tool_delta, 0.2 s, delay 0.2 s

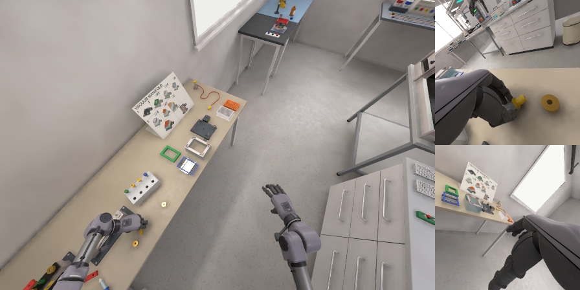R 255 759 101, -9 94 33, -25 -34 91, 96, tips 15 -12 123, 26 105 124, 5 106 125, -16 106 122, -40 102 103. L -439 949 -24, 2 100 -7, -95 0 -30, 19, tips 15 -31 125, 22 -64 125, 5 -65 125, -11 -40 66, -27 -38 60. Base. Head 0 62. Camera 968, 0 88 47, 100 0 0

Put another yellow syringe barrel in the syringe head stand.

R500500500500500500500t500500500 L500500500500500500481t500497499i500508500m500502500r500500500 B500500500
